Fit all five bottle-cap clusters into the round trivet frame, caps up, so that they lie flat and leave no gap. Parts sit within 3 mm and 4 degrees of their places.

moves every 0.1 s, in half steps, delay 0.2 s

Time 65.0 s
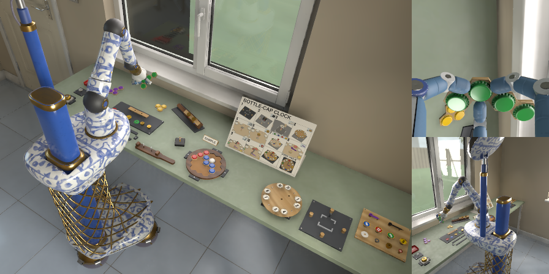C544 R428803683520574564586455526029t500477632i520511632m480511633e414684606

R588502426524534504500e553512479
R591502424511538510500e541500471
R590502422501540516500e528490463
R589500420497540517500e519484456
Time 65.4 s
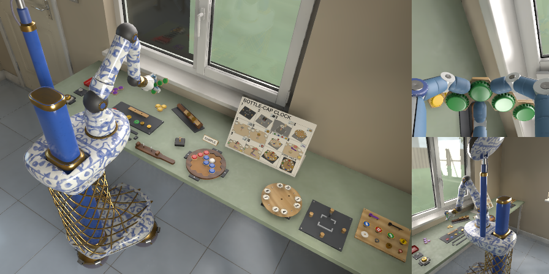C544 R445802670535561571588453497029t500477632i520511632m480511633e424685602

R588500419497540517500e516484456
R588500419500540514500e516488459
R587500417503540512500i487492491m514492490
R584498416507540510500
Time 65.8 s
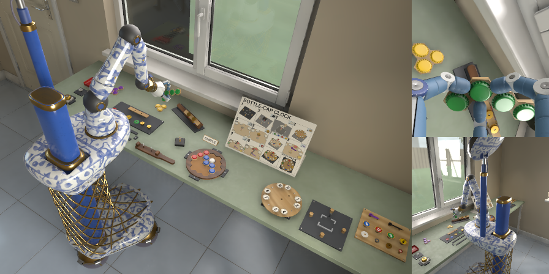C544 R467802649548567557588465467029t500477632i520511632m480511633e430682591

R583498415509542506500
R582500413511542502500
R581502411514540500500
R578500411517540496500
